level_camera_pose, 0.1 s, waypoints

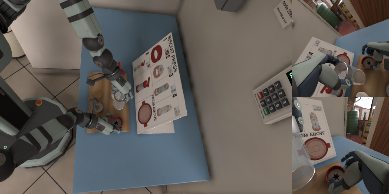R 38 866 291, 55 66 51, 67 0 -74, 38, tips 13 4 96, 12 74 97, 5 36 62, -8 34 55. L 42 750 371, 0 100 0, -88 0 47, 46, tips 13 -9 105, 20 -68 105, 5 -68 105, -8 -36 47. Base. Camera 917, 18 88 44, 98 -20 0
R510717323555566551567500426038t500500500i500500500m500500500r500500500 L510688343500600500412500547046t500500500i500500500m500500500r500500500 B500500500

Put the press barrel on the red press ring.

R509717323555567551568500427051t501491507i504508507m499513528r500500499 L510688343500600500412500548031t502471494i499514498m501516496r500501501
